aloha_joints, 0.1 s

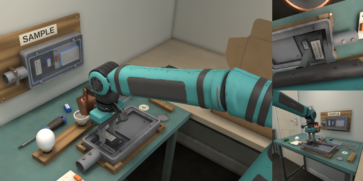R joints -24 -19 126 0 73 2, 416 157 73, 0 0 -100, -38 93 0, 35. Camera -264 468 751, 71 -43 -55, -49 -87 5
[-0.418, -0.330, 2.204, -0.005, 1.267, 0.035, 0.32]

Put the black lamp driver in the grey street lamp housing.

[-0.418, -0.330, 2.207, -0.005, 1.263, 0.035, 0.23]
